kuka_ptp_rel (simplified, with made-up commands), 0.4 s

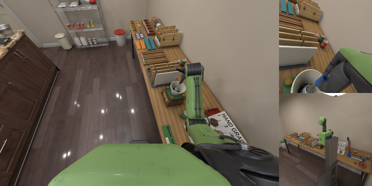R joints 23 20 105 -96 31, 560 -313 273, 0 0 -100, 83 -55 0, 6, tips 16 32 124, 16 60 125, 7 45 63, -10 43 55. Torso joints 921. Base. Head 0 58. Camera 119 0 802, 53 0 -85, 0 -100 0

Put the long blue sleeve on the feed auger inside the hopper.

PTP_REL {A1 -4.04, A2 0.28, A3 -1.63, A4 5.95, A5 11.63}
GRIP(0.0)
